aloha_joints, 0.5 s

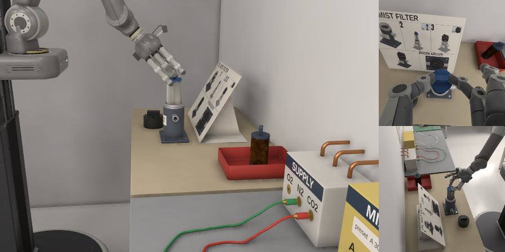R joints 6 14 8 143 14 -24 87, 571 9 268, 69 0 -73, 1 -100 1, 25, tips 0 -25 175, 30 95 177, 0 23 177, -30 94 176. Torso joints 881. Base. Camera 430 -1439 508, 14 94 -30, 99 -14 2
[0.108, 0.238, 0.147, 2.499, 0.251, -0.412, 1.524, 0.16, 0.000, -0.025, 0.175, 0.030, 0.095, 0.177, 0.000, 0.023, 0.177, -0.030, 0.094, 0.176, 0.881, 0.000, 0.000, 0.000]

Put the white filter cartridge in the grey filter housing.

[0.074, 0.481, 0.112, 2.492, 0.282, -0.689, 1.631, 0.07, 0.000, 0.000, 0.163, 0.030, 0.095, 0.177, 0.000, -0.017, 0.157, -0.030, 0.095, 0.176, 0.881, 0.000, 0.000, 0.000]
